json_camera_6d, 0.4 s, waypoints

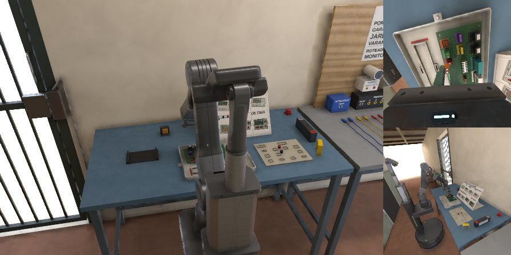R 58 106 1470, 5 85 53, -4 -52 85, 12. Base. Camera 1771, -3 -85 -53
{"arm": {"position": [0.058, 0.106, 1.470], "rotation": [-0.998, 0.062, -0.008, -0.040, -0.525, 0.850], "gripper": 0.012}, "base": [0.000, 0.000, 0.000]}

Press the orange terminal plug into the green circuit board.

{"arm": {"position": [0.005, 0.122, 1.478], "rotation": [-0.986, 0.120, -0.120, -0.165, -0.512, 0.843], "gripper": 0.000}, "base": [0.000, 0.000, 0.000]}
